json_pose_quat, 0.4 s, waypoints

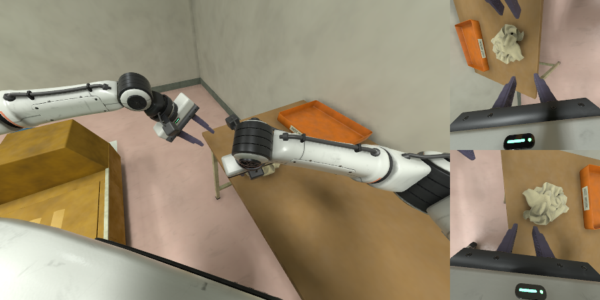R 438 16 935, 44 -2 -90, 46 -85 24, 41. L 510 192 976, 46 -36 -82, -64 50 -58, 49. Base. Head 15 48. Camera 146 20 1343, 65 17 -74, 26 -97 0
{"right": {"position": [0.438, 0.016, 0.935], "rotation": [0.071, 0.939, 0.260, 0.212], "gripper": 0.041}, "left": {"position": [0.510, 0.192, 0.976], "rotation": [0.133, -0.416, 0.857, -0.273], "gripper": 0.049}, "base": [0.000, 0.000, 0.000], "head": [0.262, 0.837]}

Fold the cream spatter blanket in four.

{"right": {"position": [0.463, 0.026, 0.899], "rotation": [0.137, 0.923, 0.310, 0.184], "gripper": 0.036}, "head": [0.260, 0.836]}
